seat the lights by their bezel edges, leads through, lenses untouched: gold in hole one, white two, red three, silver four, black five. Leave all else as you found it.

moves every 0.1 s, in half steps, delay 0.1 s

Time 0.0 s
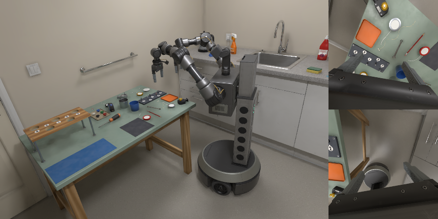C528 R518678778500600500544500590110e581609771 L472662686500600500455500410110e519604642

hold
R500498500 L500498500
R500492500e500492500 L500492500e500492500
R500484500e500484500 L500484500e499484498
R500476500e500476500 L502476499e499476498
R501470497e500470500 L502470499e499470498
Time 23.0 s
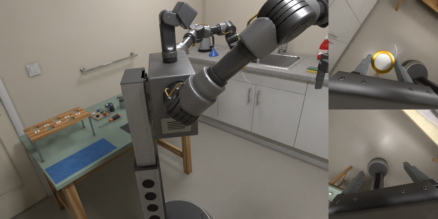C528 R631591421500600500505500400110e572521396 L627635640535592484459500409063e544567629

B498500498
B500500503
R502500499 B500500508
L499500498 B500500515
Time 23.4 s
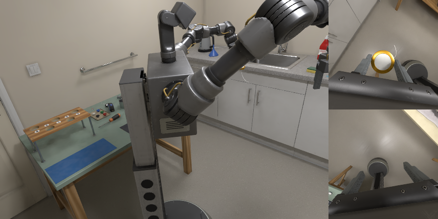C528 R632591423500600500507500400110e572521397 L624635642535592485460500408063e542567629

B500500521
R497498503 L495500504 B500500528
B500500533
R501500502 B500500540
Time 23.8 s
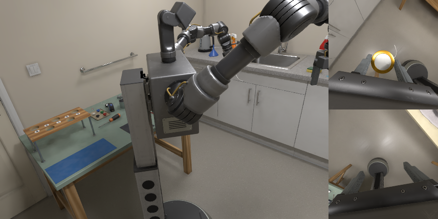C528 R635591434500600500514500401110e579521404 L611635652536592487467500406063e530567633

R501500502 B500500545
L498498501500498500500 B500500550
B500500554
B500500559
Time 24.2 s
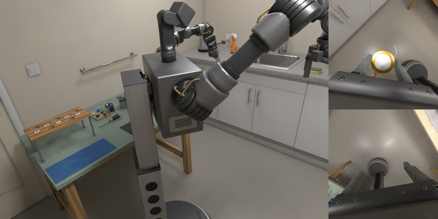C528 R641591457500600500528500404110e589521419 L585635669538592493482500402063e507567638

B500500563
R500500500 L497500499 B500500569
B499500571
B499500575
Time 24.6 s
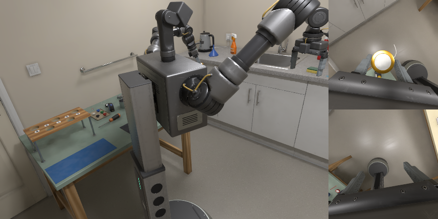C528 R642591492500600500549500413110e599521440 L540635686538592502504500400063e476567639

B500500578
B500500580
R500500500 L498500501 B499500583
B499500583
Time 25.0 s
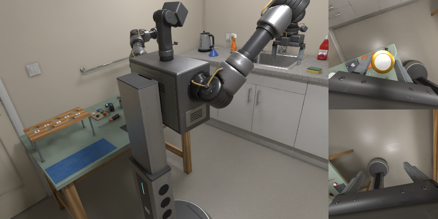C528 R636591525500600500566500425110e606521468 L496635693537592510525500403063e438567632

R497498499 L497498499 B500500585
B500500587
B499500588
B499500588
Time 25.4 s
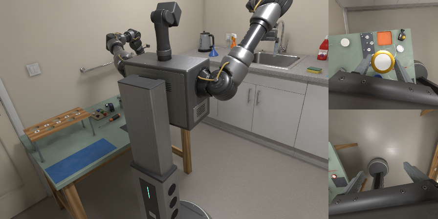C528 R620591561500600500583500444110e605521499 L442635688533592519549500413063e402567615

B500500588
B500500588
B500500587
B499501585
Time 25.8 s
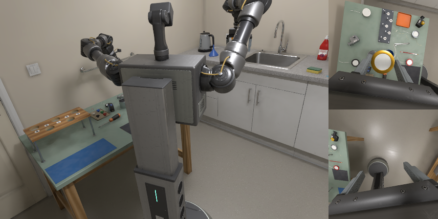C528 R591591596500600500596500470110e596521529 L384635667527592528572500431063e370567589

B499501582
B499501580
B500501578
B500501574
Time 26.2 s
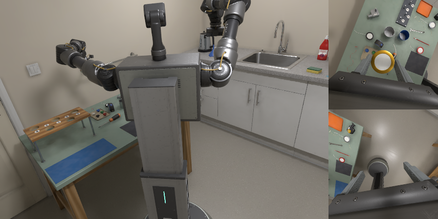C528 R561591617500600500600500494110e582521553 L343635637520592533586500449063e348567558

B500501571
B499501567
L502498499 B499501562
L504498498 B500501558
